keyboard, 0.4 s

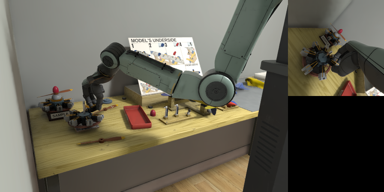R -192 316 834, 5 98 18, -74 -9 67, 15, tips 19 39 148, 30 73 149, 7 73 150, -14 51 68. Camera 1196, 1 31 95, 100 -2 0

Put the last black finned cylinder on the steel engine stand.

> d1 f10 w2 i2 l2 x15
